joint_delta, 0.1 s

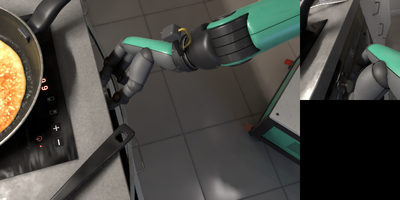R joints -54 37 37 -34 -34 132, 607 645 807, 20 80 -57, 81 -46 -36, 21, tips 20 29 153, 22 87 155, 9 54 91. Camera 399 822 1406, 20 -32 -92, -82 -58 2

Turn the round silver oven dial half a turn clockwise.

R477518454346484591501t501499501i500500500m500500501
